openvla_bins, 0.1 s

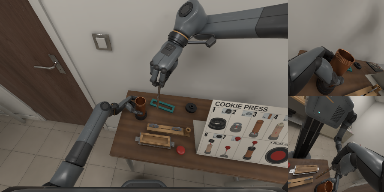R 63 -47 470, -10 67 74, -68 49 -54, 0, tips 17 39 123, 24 49 124, 6 57 124, -14 42 56. L -13 63 728, 89 38 24, -18 79 -59, 45, tips 17 -11 124, 26 -71 124, 6 -74 124, -14 -43 56. Base. Head 0 53. Camera 698, 0 -61 -80

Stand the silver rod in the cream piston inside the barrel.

112 118 132 128 138 142 0 128 128 128 128 128 128 128 128 128 128 128 128 128 128 128 128 128 128 80 128 128 128 128 128 128 128 128 128 128 128 128 128 128 128 128 128
